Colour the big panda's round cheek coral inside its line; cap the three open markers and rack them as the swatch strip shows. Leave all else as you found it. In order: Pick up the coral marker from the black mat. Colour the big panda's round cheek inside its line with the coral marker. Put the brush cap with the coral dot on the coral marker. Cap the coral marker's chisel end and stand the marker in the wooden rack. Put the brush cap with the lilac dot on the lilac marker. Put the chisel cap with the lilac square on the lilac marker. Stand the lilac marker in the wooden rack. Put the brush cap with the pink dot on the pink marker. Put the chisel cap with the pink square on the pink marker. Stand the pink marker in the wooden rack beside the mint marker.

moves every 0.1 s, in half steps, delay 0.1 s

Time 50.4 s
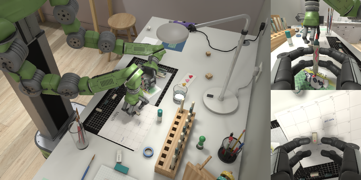C547 R495732435500600500435500424024t518480631i518520631m482520631r482480631e420689438 L505722472462517409408500539009t518513630i518488629m482488630r482513630e454694531

L501498497
L501500497
L499502498
L497500499
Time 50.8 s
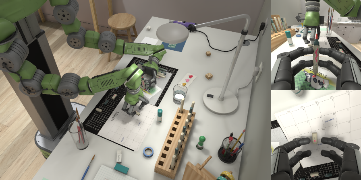C547 R495732435500600500435500424024t518480631i518520631m482520631r482480631e420689438 L506722471462517409408500539009t518513630i518488629m482488630r482513630e455694530

L498498501
L500496500
hold
L499500498
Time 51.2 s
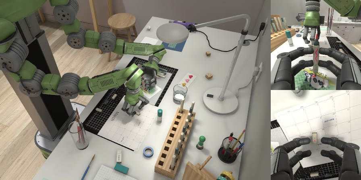C547 R495732435500600500435500424024t518480631i518520631m482520631r482480631e420689438 L506722471462517409408500539009t518513630i518488629m482488630r482513630e455694530

L499504498
L497500499
L498498501
L500496500
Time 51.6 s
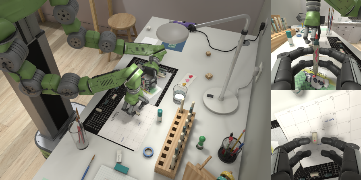C547 R495732435500600500435500424024t518480631i518520631m482520631r482480631e420689438 L506722471462517409408500539009t518513630i518488629m482488630r482513630e455694530

L500498500
L500500500
L497502499
L497500499
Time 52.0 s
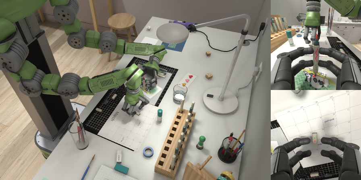C547 R495732435500600500435500424024t518480631i518520631m482520631r482480631e420689438 L507722471462517409408500539009t518513630i518488629m482488630r482513630e456694530

L497496499
L494488496
L488482492
hold
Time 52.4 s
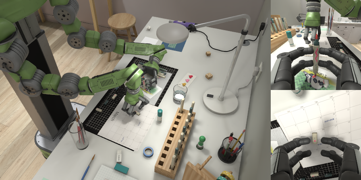C547 R495732435500600500435500424024t518480631i518520631m482520631r482480631e420689438 L506721471462517409408500539009t518513630i518488629m482488630r482513630e454693530

L495494498
hold
hold
hold
L503504501
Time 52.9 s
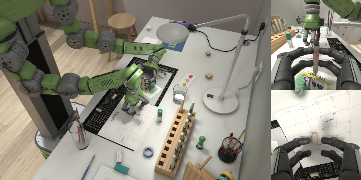C547 R495732435500600500435500424024t518480631i518520631m482520631r482480631e420689438 L505720470462517409408500539009t518513630i518488629m482488630r482513630e454693530

L507508501
L507508501
L505506502
L501504502
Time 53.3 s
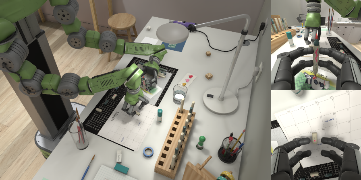C547 R495732435500600500435500424024t518480631i518520631m482520631r482480631e420689438 L507722471462517409408500539009t518513630i518488629m482488630r482513630e456693530

L498504501
L497500499
L497498499
L499498498
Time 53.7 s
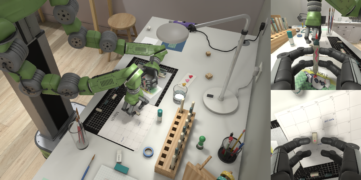C547 R495732435500600500435500424024t518480631i518520631m482520631r482480631e420689438 L507722471462517409408501539009t518513630i518488629m482488630r482513630e456693530

L502498499
L500500500
L497502499
L497500499
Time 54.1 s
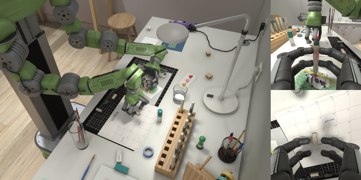C547 R495732435500600500435500424024t518480631i518520631m482520631r482480631e420689438 L508722471462517409408500539009t518513630i518488629m482488630r482513630e457693530

L498498501
L499496503
L498498505
L497500503
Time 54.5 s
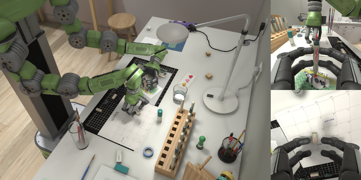C547 R495732435500600500435500424024t518480631i518520631m482520631r482480631e420689438 L508722471462517409408500539009t518513630i518488629m482488630r482513630e457693530

L496502502
L497500499
L497498499
L496496500
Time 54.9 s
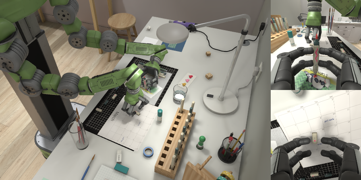C547 R495732435500600500435500424024t518480631i518520631m482520631r482480631e420689438 L508722472462517409408500539009t518513630i518488629m482488630r482513630e457693530

L494498500
L496500500
L496502502
L498500501
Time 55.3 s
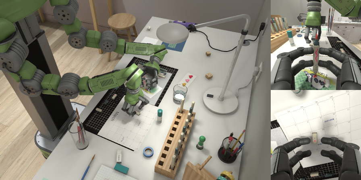C547 R495732435500600500435500424024t518480631i518520631m482520631r482480631e420689438 L508722472462517409408501539009t518513630i518488629m482488630r482513630e456693531

L497496497
L494490492
L492482486t500490494i500515492r500483489
L493486488
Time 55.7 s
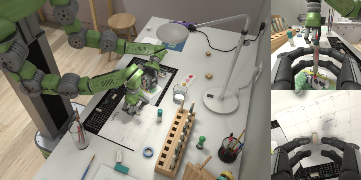C547 R495732435500600500435500424024t518480631i518520631m482520631r482480631e420689438 L507721470462517409408500539009t518513630i518488629m482488630r482513630e455693530

hold
hold
hold
hold
L502502506
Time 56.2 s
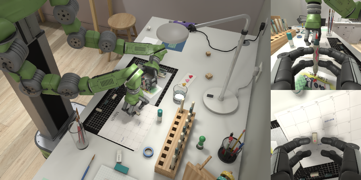C547 R495732435500600500435500424024t518480631i518520631m482520631r482480631e420689438 L507720470462517409408500539009t518513630i518488630m482488630r482513630e455693530

L506508508
L506508508
L502506506
L501504502
